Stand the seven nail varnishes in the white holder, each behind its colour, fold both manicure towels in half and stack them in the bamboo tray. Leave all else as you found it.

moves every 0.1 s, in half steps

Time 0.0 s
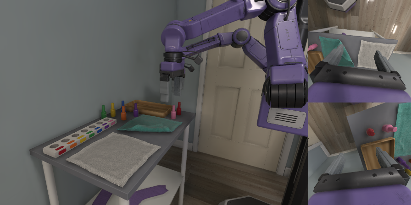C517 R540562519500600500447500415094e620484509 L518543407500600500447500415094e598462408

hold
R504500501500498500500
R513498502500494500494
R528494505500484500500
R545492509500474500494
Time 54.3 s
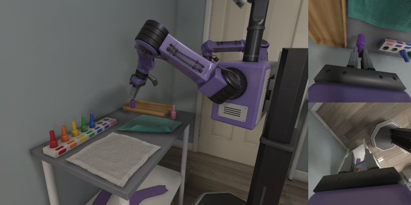C517 R589551548500600500563500422034e673495550 L470564489462591519456500410014e500492398

L418462422
L414476417e496530425
L412482416e495538429
L412484416e496540434
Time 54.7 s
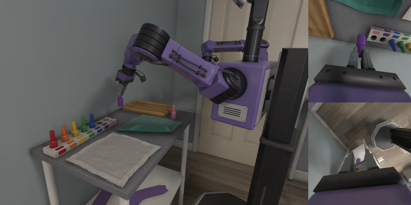C517 R589551548500600500563500422034e673495550 L454558474462591519456500410014e499496384

L412490416
L416508418
L423530425
L442558443
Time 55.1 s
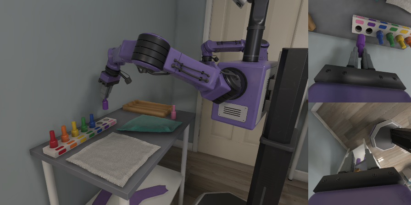C517 R589551548500600501563501422034e673495550 L440558460462591519456500410014e499503375

L463574462
L484568481e493528493
L495546494e493524495
L500524500e496512499
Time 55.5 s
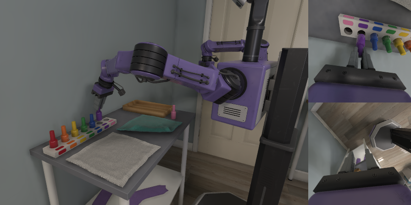C517 R589551548500600501563500422034e673495550 L433571454462591518457500410014e498508373

hold
hold
hold
L502506501
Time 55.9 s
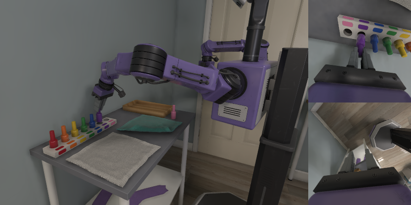C517 R589551548500600501563500422034e673495550 L433573454462591518457500410014e498509373

L503514502
L502524501
L502526501
L500526500
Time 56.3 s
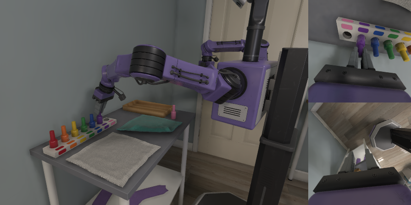C517 R589551548500600501563500422034e673495550 L434577454462591518457500410014e497509374

L500520500500500500516
L500514500
hold
hold
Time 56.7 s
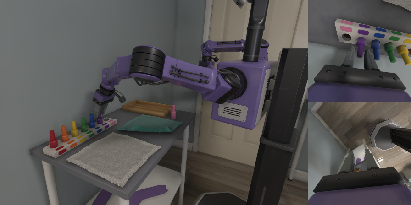C517 R589551548500600501563500422034e673495550 L434579454462591518457500410030e497510375

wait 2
L500486500
L500470500
L504446501
L514432505
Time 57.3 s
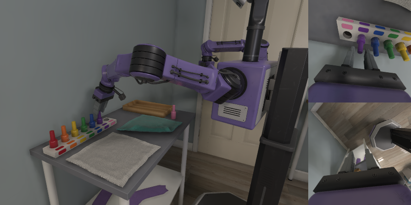C517 R589551548500600501563500422034e673495550 L434575454462591518457500410030e498509374

L540440515
L568462525e510488490
L596484534
L609496539
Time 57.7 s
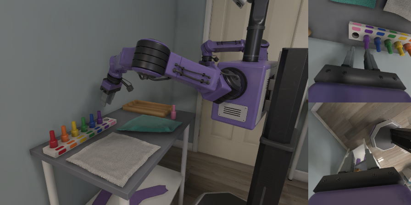C517 R589551548500600501563500422034e673495550 L442567457462591518457500410030e499506372

L617500541
L620502541e504474515
L620504541
L619504543
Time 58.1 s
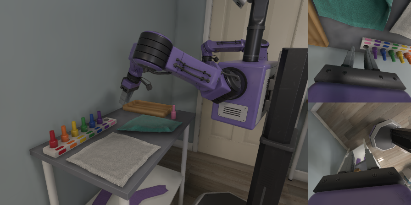C517 R589551548500600501563500422034e673495550 L464566465461591518457500410030e501501374

L620502544
L620502544e510452553
L622502542e511452561
L620504541e516452569
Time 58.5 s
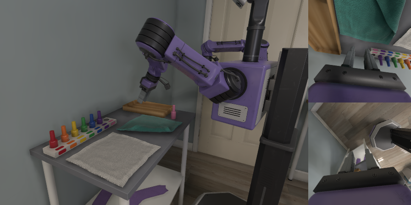C517 R589551548500600501563500422034e673495550 L486567473461590518457499410030e502491384

L619502543e522448578
L620502544e529448585
L620502544e536450590
L619502543e542454591
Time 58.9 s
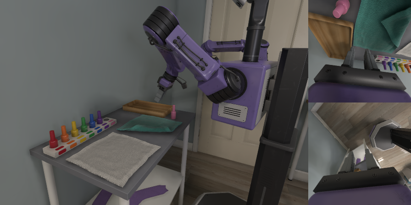C517 R589551548500600501563501422034e673495550 L511567481461590518457499410030e508481400

L609504539e542464584
L594506533e540474573
L565514522
L535520512
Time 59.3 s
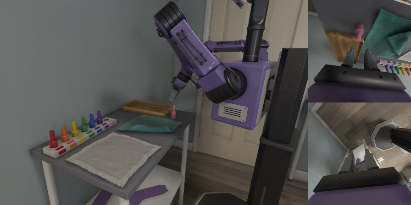C517 R589551548500600501563500422034e673495550 L528568487461590518457499410030e515476414

L513516506
L503508502
hold
hold
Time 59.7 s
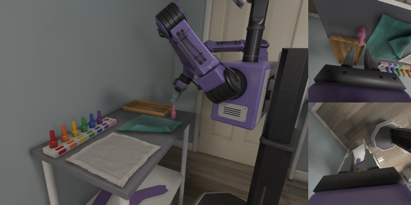C517 R589551548500600501563500422034e673495550 L530571488462591518457500410030e516476416

L500510500
L500522500
L500538500
L501546498e494514527
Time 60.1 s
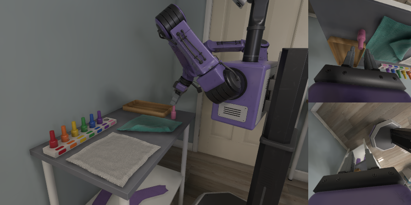C517 R589551548500600501563501422034e673495550 L530575488462591518457500410030e516476419

L501544498e492516526
L501534498
L498520499
L500508500
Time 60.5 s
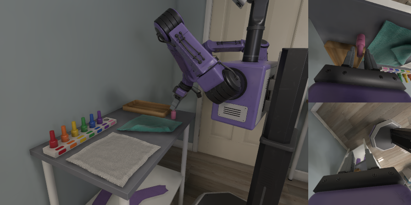C517 R589551548500600501563500422034e673495550 L530581488462591518457500410030e515479423

hold
L500498500500500500470
hold
hold
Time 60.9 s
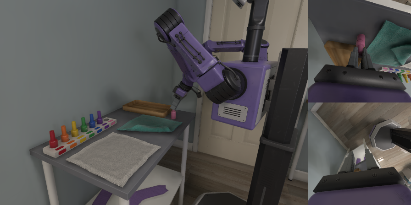C517 R589551548500600501563500422034e673495550 L530581488462591518457500410014e515479423

L500500500
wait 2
L500488500
L498472499
L492444497e498486457
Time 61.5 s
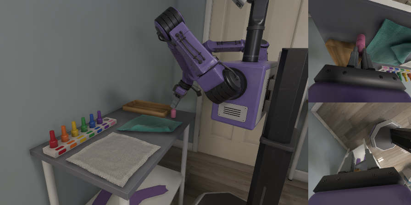C517 R589551548500600501563500422034e673495550 L530578488462591518457500410014e515478421

L480422494e494484438
L452414489e484492417
L425422482e476506408
L399446474e467524407
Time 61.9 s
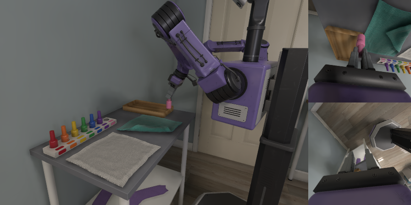C517 R589551548500600500563500422034e673495550 L520563486462591518456500410014e513477407

L387468471e464534415
L381484469e464542422
L381488469e468546430
L378490470e472546438
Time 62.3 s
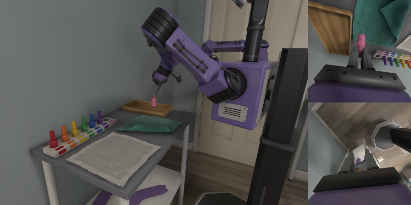C517 R589551548500600500563500422034e673495550 L498559480463591518456500410014e506484392

L378492470e476546443
L378492470e481544450
L378492470e485542458
L378490470e487538467
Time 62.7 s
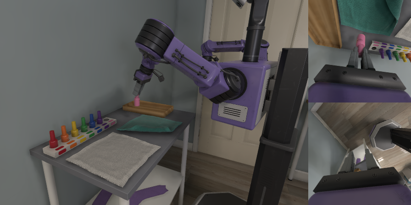C517 R589551548500600501563500422034e673495550 L476558474463591518456500410014e502493383

L378490470
L379490468
L381494469
L386512473
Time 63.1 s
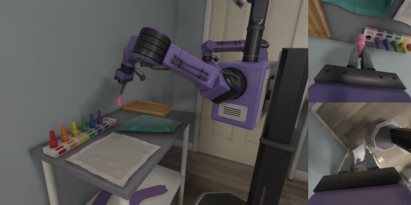C517 R589551548500600501563501422034e673495550 L453557469463591518456500410014e500498379

L393536475e482534505
L419562481
L446578487
L475568495
